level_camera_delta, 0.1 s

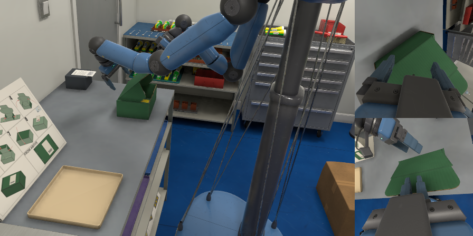R -83 499 1443, -59 80 -11, 10 21 97, 16. L -231 596 1437, 33 83 44, 56 -55 62, 94. Base. Camera 744, 3 48 88, 100 -7 0

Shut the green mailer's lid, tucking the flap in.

R501500500500500500500 L509519528501504495500 B500500500
